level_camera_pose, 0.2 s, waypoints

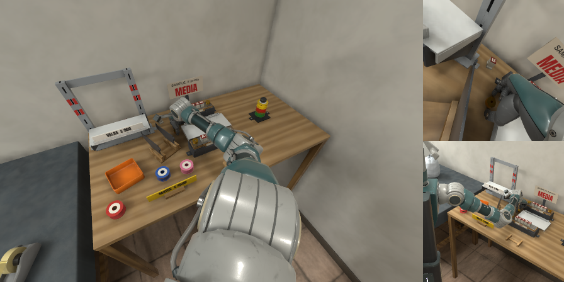R -185 624 665, -1 100 -1, -46 1 89, 23, tips 15 20 124, 15 73 125, 7 44 74, -10 40 66, -22 39 60. Base. Head -72 47. Camera 1445, 0 73 68, 100 0 0
R454656416499600499454501589023t500500500i500500500m500500500r500500500l500500500 B500500500 E500500

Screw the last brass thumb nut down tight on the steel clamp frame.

R454658416499600500455500589023t499500500i500499500m500500499 E504501
